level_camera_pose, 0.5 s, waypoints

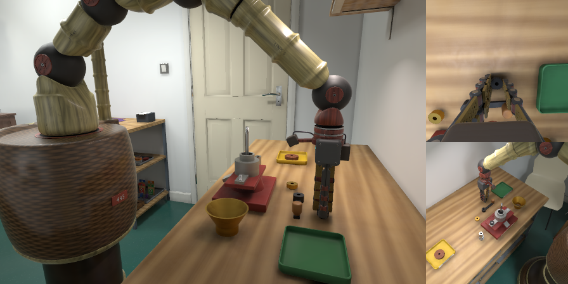R 266 317 602, 0 100 0, -35 0 -94, 25. Base. Camera 346, -1 23 97, 100 3 0
R566579400500600500465500406025 B500500500

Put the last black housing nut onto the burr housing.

R563571402500600500509500400014
